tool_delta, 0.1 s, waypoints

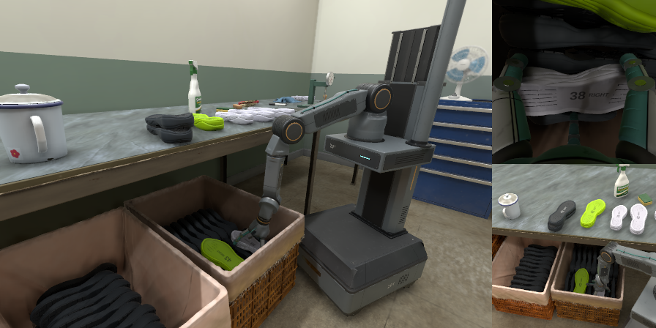R 51 736 943, -26 96 6, -42 -17 89, 142, tips 0 -82 147, 71 41 147, -71 41 147. Camera 979, 1 33 94, 100 -3 0

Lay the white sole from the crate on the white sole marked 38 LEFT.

R501500500500500500488t500507500i492496500m508496500
